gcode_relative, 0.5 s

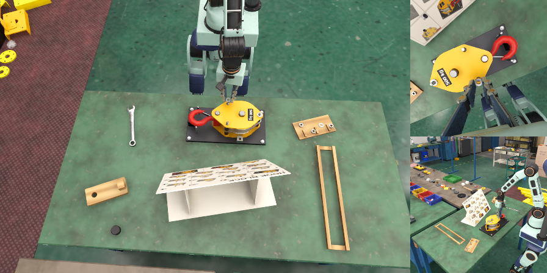R 394 47 158, 0 0 -100, -17 -99 0, 19. Base. Camera 1033 16 1096, -44 -5 -90, -7 100 -2

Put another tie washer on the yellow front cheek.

G91 G1 X-0.2 Y-0.1 Z-14.5 A0.0 B0.0 C0.0 S13.2
